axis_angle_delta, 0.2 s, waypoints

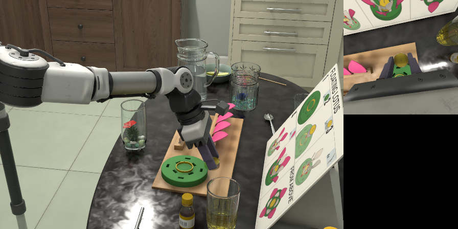R 813 181 76, 40 12 -91, 28 -96 0, 37. Camera 1177 -743 742, -40 78 -48, 89 46 0

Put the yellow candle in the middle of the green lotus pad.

position: -4.6 -0.1 0.4; rotation: 0.18 -0.02 -0.98 0.5; gripper: 3.4
